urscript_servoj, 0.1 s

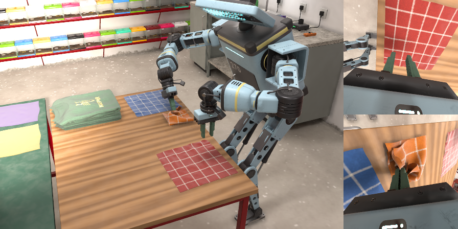R joints 95 51 -94 110 93 -47 48, 444 -129 812, 0 57 -82, -3 82 57, 2. L joints 111 60 -90 114 86 -87 -36, 455 295 910, 0 0 -100, 100 -1 0, 29. Torso joints 417. Base. Camera 1020 1329 1693, -31 -81 -50, -93 37 -2
servoj([1.6632, 0.8943, -1.6414, 1.9119, 1.6296, -0.8176, 0.8444]) # right
rq_move(250) # right
servoj([1.9441, 1.0472, -1.5785, 1.9918, 1.5081, -1.5260, -0.6370]) # left
rq_move(187) # left
set_torso([0.417])
set_base([0.000, 0.000, 0.0000])

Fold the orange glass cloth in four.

servoj([1.6576, 0.8961, -1.6402, 1.9081, 1.6349, -0.8140, 0.8355]) # right
rq_move(255) # right
set_base([0.000, 0.000, 0.0003])
